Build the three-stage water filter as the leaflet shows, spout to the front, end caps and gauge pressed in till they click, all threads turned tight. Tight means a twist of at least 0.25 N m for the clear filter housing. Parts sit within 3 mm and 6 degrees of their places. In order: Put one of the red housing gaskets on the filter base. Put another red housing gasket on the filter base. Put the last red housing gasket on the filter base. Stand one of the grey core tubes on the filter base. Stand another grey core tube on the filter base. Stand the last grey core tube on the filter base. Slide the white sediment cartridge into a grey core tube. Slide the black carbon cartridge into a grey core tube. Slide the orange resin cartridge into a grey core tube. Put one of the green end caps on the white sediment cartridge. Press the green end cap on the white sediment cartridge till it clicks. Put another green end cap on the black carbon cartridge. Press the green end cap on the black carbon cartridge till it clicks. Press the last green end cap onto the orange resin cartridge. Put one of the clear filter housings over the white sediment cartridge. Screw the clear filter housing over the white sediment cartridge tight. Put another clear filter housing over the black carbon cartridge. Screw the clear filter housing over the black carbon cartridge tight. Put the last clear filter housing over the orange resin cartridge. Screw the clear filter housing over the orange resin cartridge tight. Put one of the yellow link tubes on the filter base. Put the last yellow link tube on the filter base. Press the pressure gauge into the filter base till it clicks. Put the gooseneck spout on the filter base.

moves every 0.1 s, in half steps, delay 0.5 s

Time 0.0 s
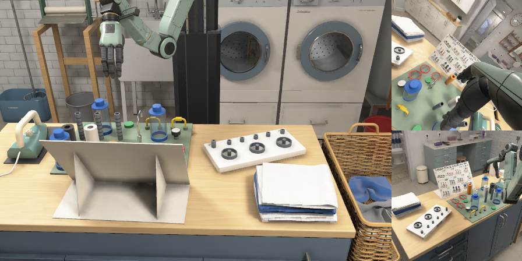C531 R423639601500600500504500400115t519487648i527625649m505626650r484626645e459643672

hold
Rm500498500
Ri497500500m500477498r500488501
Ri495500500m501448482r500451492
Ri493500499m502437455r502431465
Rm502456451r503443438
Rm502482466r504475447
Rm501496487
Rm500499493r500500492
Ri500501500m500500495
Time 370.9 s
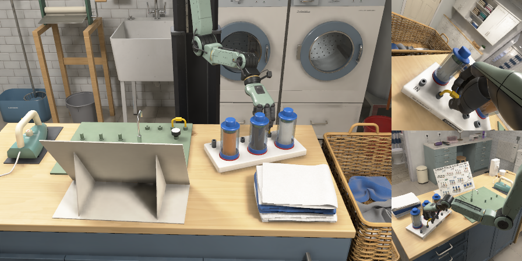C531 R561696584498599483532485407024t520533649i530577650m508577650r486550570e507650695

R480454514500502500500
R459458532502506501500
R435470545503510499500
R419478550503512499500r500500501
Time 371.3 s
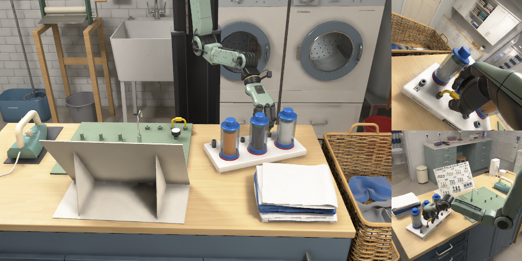C531 R561696584498599484532485407028t520532649i531579650m508579650r486549578e507650695

R409482547503512499500
R406482539503514499500
R402480531504514501500
R402480527504514501500
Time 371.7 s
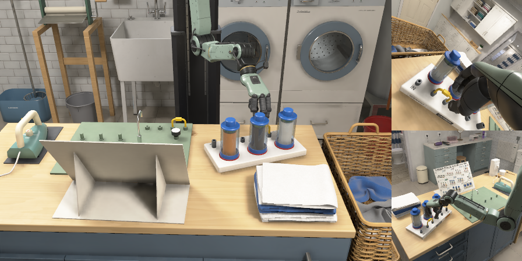C531 R555686588498599484529485406034t519529649i531583650m508583650r487549579e505651699

R400480526504514501500
R400480526504514501500
R400478524504514501500
R398478524504514501500
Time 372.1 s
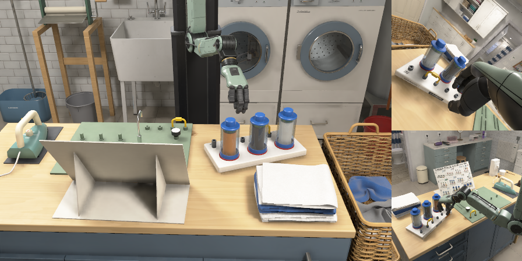C531 R532681599498599486519486403034t519529649i531583650m508583650r487549580e498652714

R398480524504514501500
R401480522504512501500
R404480521504512501500
R408480521504514501500
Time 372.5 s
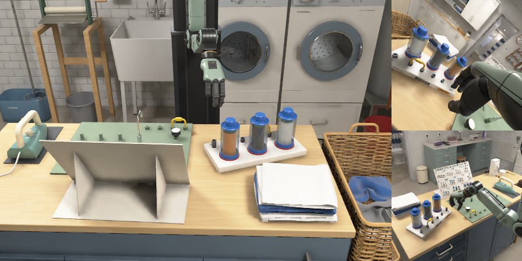C531 R513677604498599488510488401034t519529649i531583650m508583650r487549580e497651721

R424484516503512503500
R447490511501508503500
R472494507
R490498503
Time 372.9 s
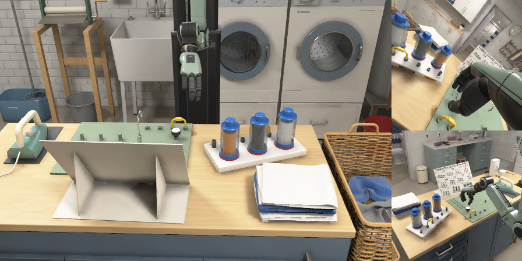C531 R491672609497599490501490401034t519529649i531583650m508583650r487549580e501651724

hold
hold
hold
R498508499e499508497
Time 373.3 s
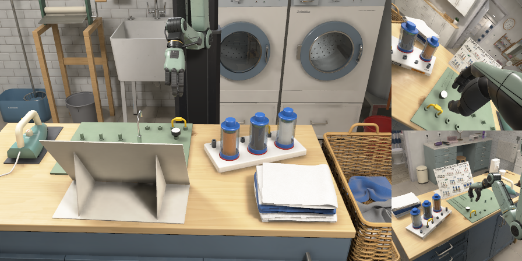C531 R477669612496600491494491401034t519529649i531583650m508583650r487549580e503651721

R498520499e499522497
R500536500e499536497
R500548500e500542500
R500556500e501542504
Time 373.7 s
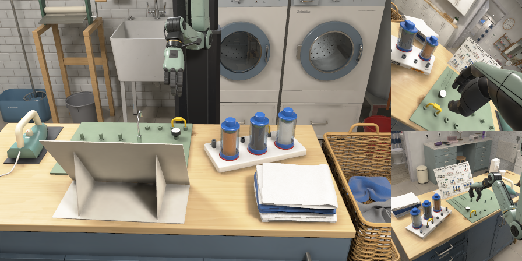C531 R477669612496600491494491401034t519529649i531583650m508583650r487549580e503651721

R500548500e501542503
R500540500e500542500
R500542500e500542500
R500544500e500542500
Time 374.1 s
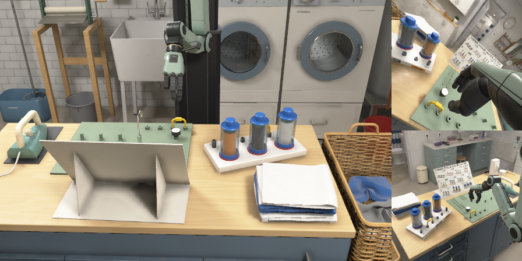C531 R476675612496600491494491401034t519529649i531583650m508583650r487549580e503655721

R502542501e500542500
R502532501e498542495
R500520500e496534492
hold
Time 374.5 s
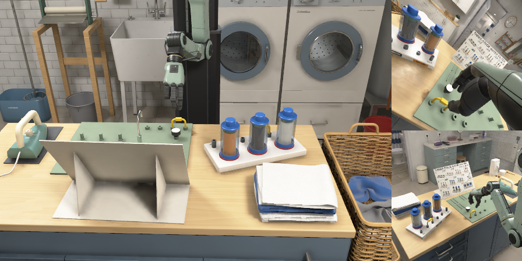C531 R476686612496600491494491401034t519529649i531583650m508583650r487549580e503665721

hold
hold
hold
R501514498t500503500i500498500m500498500
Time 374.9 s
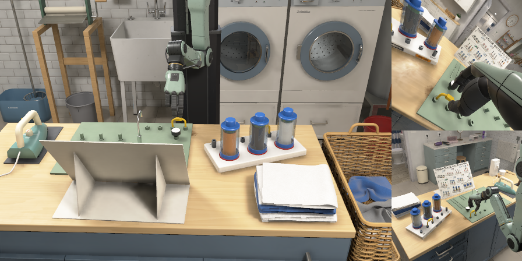C531 R477694612496600491494491401034t519529649i531583650m508583650r487549580e503674721

R501528496502500501500t500506500i500495500m500494500
R501532498t500506500i500495500
R500528500t500506500i500495500m500494500
R500518500t500505500i500495500m500494500
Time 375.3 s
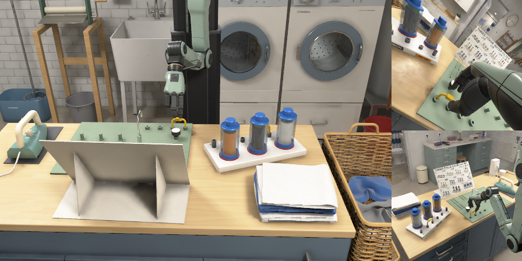C531 R476694612496600491494491401034t519529649i531583650m508583650r487549580e503676721

Rt500505500i500495500m500494500
Rt500505500i500494500m500494500
Rt500506500i500494500m500494500
Rt500501499i500494499m500498499
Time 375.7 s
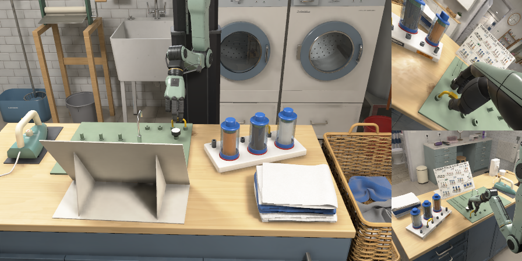C531 R477700612495600492494492401023t520535649i531578650m508578650r487549580e503676722

Rt500504498i500498499m500497498
Rt501511497i499497499m500495498r500500498
Rt501517495i499495498m499493497r500500496
Rt501518495i498493498m499492497
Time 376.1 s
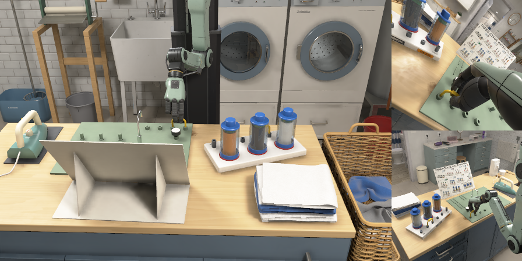C531 R477701612495600492494492401011t520541649i531571650m508571651r487549580e504676723

Rm499491496r500500496
Rr500500497
Ri499492497r500500497
R500496500r500501497
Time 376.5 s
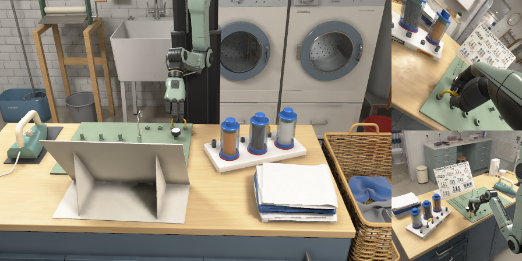C531 R477701612495600492494492401009t520541649i531570650m509569650r487549579e504676723

R500484500
R500470500r500501497
R500466500
R500470500r500501497
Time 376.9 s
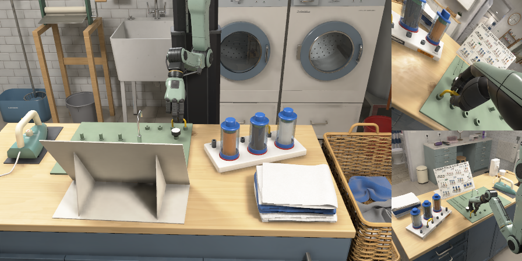C531 R477701612496600492494492401008t519542649i530570650m508569650r487549574e504676723

R500484500501500498500
hold
hold
hold
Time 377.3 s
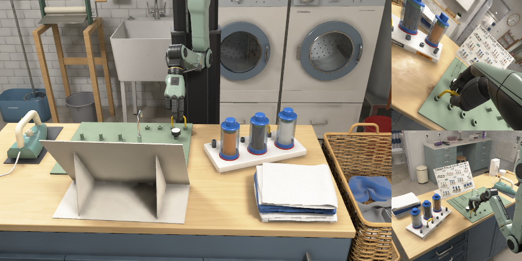C531 R477697612495600492494492401008t519542649i531569650m508569650r487550570e503676722

hold
R520496486500496500500
R544494471500492500500
R565492459500488500500
R578490453498486499500
R584488449498484499500
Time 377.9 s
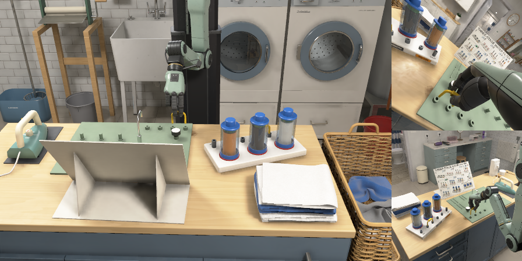C531 R477694612496600492494492401008t519542649i531569650m508569650r487551568e503676720

R584488447498484499500
R584490447498484499500
R584490447499484497500
R584488447499484497500
